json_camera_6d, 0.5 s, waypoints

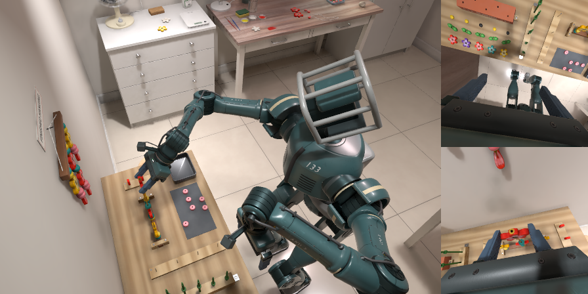R -271 122 1067, -65 68 35, -39 -69 61, 55. L 83 259 827, 0 65 76, -41 -69 59, 110. Base. Camera 1165, 0 -65 -76
{"right": {"position": [-0.271, 0.122, 1.067], "rotation": [-0.656, -0.259, -0.709, -0.387, -0.691, 0.611], "gripper": 0.055}, "left": {"position": [0.083, 0.259, 0.827], "rotation": [-0.914, 0.307, -0.265, -0.406, -0.695, 0.594], "gripper": 0.110}, "base": [0.000, 0.000, 0.000]}

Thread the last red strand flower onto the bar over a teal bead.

{"right": {"position": [-0.274, 0.150, 1.099], "rotation": [-0.655, -0.261, -0.709, -0.387, -0.690, 0.611], "gripper": 0.045}, "left": {"position": [0.083, 0.259, 0.828], "rotation": [-0.914, 0.308, -0.265, -0.406, -0.695, 0.594], "gripper": 0.110}, "base": [0.000, 0.000, 0.000]}
